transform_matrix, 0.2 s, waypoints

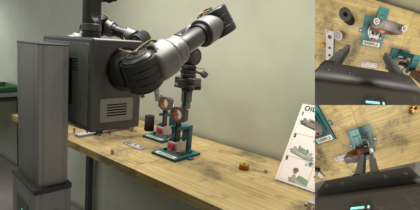R 507 1 1087, 0 0 -100, 6 -100 0, 12. L 545 300 1074, 26 1 -97, 9 -100 2, 99. Base. Camera -503 -1024 1343, 63 76 -18, 77 -63 6
right matrix: 0.998 0.063 0.000 0.507 0.063 -0.998 0.001 0.001 0.001 -0.001 -1.000 1.087; gripper: 0.012
left matrix: 0.962 0.087 0.258 0.545 0.089 -0.996 0.005 0.300 0.257 0.018 -0.966 1.074; gripper: 0.099
base: 0.000 0.000 0.000

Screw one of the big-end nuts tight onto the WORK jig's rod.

right matrix: 0.907 -0.421 0.001 0.507 -0.421 -0.907 0.001 0.001 0.000 -0.001 -1.000 1.087; gripper: 0.009
left matrix: 0.962 0.087 0.257 0.545 0.089 -0.996 0.005 0.300 0.257 0.018 -0.966 1.074
